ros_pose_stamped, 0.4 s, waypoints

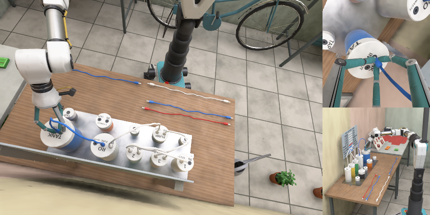R 592 -655 194, 45 -8 -89, 86 -21 46, 9, tips 0 -8 198, 10 7 198, -11 7 199. Base. Camera 808 -358 909, -36 17 -92, 13 98 13
pose: {position: {x: 0.5917, y: -0.6551, z: 0.1940}, orientation: {x: 0.762, y: 0.604, z: 0.156, w: 0.176}}
gripper: {position: 0.0093}
thumb: {thumb_x: 0.0000, thumb_y: -0.0084, thumb_z: 0.1983}
index: {index_x: 0.0101, index_y: 0.0069, index_z: 0.1985}
middle: {middle_x: -0.0106, middle_y: 0.0066, middle_z: 0.1990}
base: {forward: 0.0000, left: 0.0000, turn_left: 0.000}

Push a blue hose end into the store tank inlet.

pose: {position: {x: 0.5918, y: -0.6542, z: 0.1857}, orientation: {x: 0.762, y: 0.604, z: 0.156, w: 0.176}}
gripper: {position: 0.0068}
thumb: {thumb_x: 0.0000, thumb_y: 0.0006, thumb_z: 0.1943}
index: {index_x: -0.0145, index_y: 0.0003, index_z: 0.1885}
middle: {middle_x: 0.0130, middle_y: -0.0037, middle_z: 0.1884}
base: {forward: 0.0001, left: -0.0001, turn_left: 0.000}
